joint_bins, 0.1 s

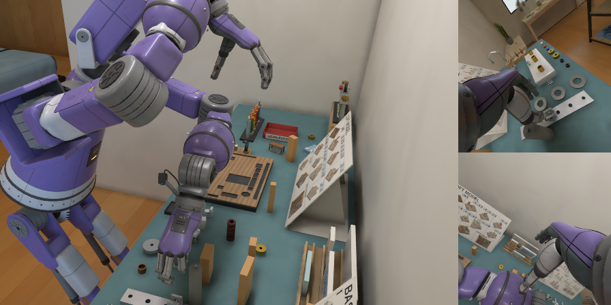R joints 140 20 -61 95 79 -115 69, 462 -26 1305, 0 0 -100, 100 0 0, 96, tips 15 -12 123, 21 106 124, 4 106 125, -13 107 122. L joints 106 -7 -92 79 84 -51 -5, 395 -264 932, -1 1 -100, 1 100 1, 37, tips 15 -21 124, 24 -74 125, 7 -73 125, -10 -40 66. Torso joints 434. Base. Camera 639 -825 1552, -21 86 -47, 96 26 6

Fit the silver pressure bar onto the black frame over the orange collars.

128 128 128 128 128 128 128 255 128 128 128 128 128 128 128 128 128 128 128 128 125 127 127 125 126 130 126 99 128 128 128 128 128 128 128 128 128 128 128 128 128 128 128 128
